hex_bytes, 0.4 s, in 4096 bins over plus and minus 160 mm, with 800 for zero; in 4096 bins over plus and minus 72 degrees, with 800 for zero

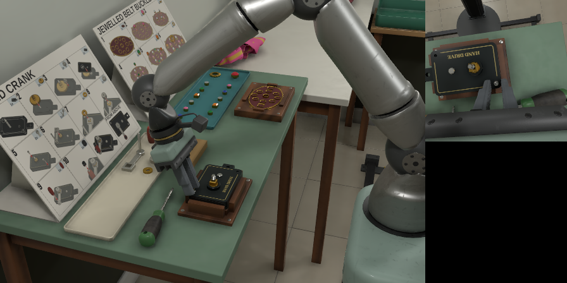R -56 667 917, 33 93 -13, -37 0 -93, 18. Camera 729, -1 52 86, 100 1 0

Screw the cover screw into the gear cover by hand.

83380A8257E362F87ED6B
